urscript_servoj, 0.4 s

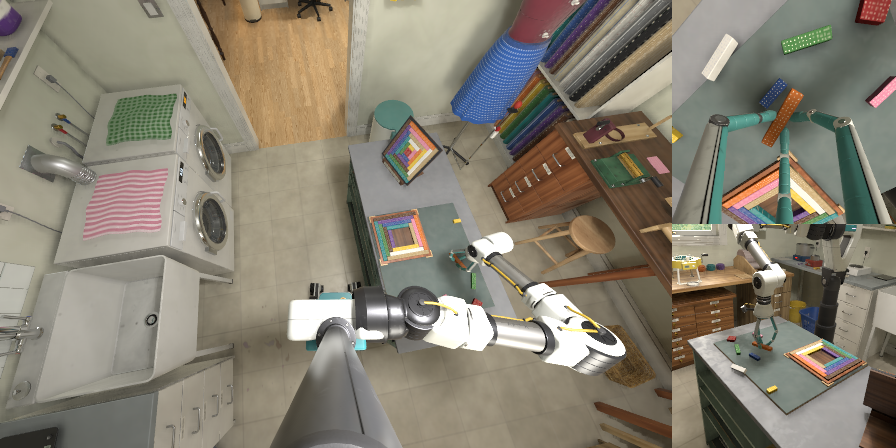R joints 69 106 -106 118 77 -56 -106, 248 -603 73, -1 1 -100, -52 86 1, 21, tips 0 -19 199, 12 9 198, -14 9 198. Torso joints 485. Base. Camera 28 -14 1164, 36 0 -93, -1 -100 -1
servoj([1.2039, 1.8517, -1.8462, 2.0623, 1.3422, -0.9796, -1.8462])
rq_move(224)
set_thumb([0.000, -0.019, 0.199])
set_index([0.012, 0.009, 0.198])
set_middle([-0.014, 0.009, 0.198])
set_torso([0.485])
set_base([0.000, 0.000, 0.0000])

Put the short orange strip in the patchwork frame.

servoj([1.1871, 1.6477, -1.7640, 2.0875, 1.4061, -1.1710, -2.0984])
rq_move(247)
set_thumb([0.000, -0.009, 0.196])
set_index([0.013, 0.003, 0.198])
set_middle([-0.014, 0.003, 0.197])
